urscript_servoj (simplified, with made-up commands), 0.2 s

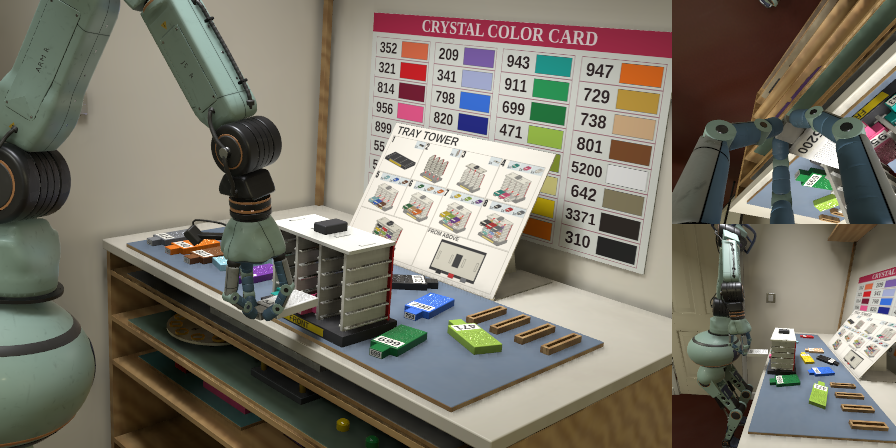R joints 57 11 129 23 34 -84, 209 -298 76, 11 2 -99, 98 14 11, 14, tips 0 -10 141, 17 5 144, -17 5 144. Torso joints 272. Base. Camera -471 -1240 527, 64 73 -26, 76 -65 5
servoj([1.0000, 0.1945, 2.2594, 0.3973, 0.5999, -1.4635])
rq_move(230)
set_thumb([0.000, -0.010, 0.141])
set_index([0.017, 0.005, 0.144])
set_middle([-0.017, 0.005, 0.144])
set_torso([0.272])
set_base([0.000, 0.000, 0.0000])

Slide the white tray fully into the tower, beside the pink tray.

servoj([1.0049, 0.2699, 2.2126, 0.4227, 0.5646, -1.4618])
rq_move(255)
set_thumb([0.000, -0.004, 0.138])
set_index([-0.009, -0.002, 0.129])
set_middle([0.009, -0.001, 0.129])
